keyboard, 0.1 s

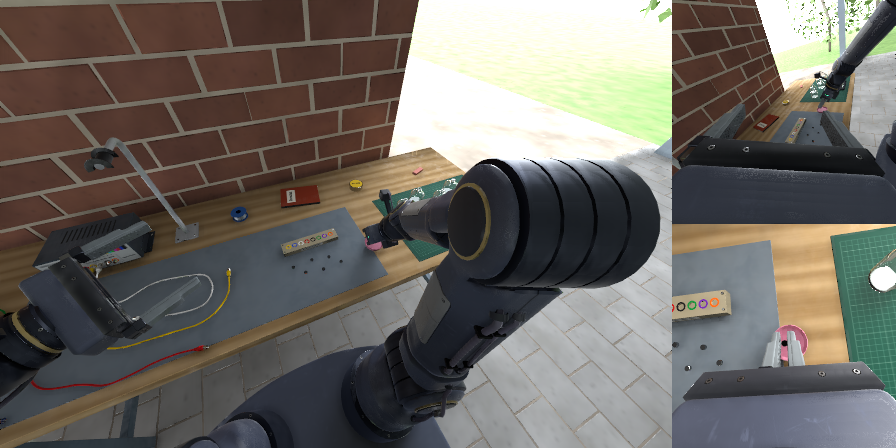R 115 541 440, -20 85 49, 93 1 36, 9. L -255 280 187, 60 7 80, 72 38 -58, 110. Camera 582, 0 74 67, 100 0 0

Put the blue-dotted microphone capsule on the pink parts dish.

R> x1
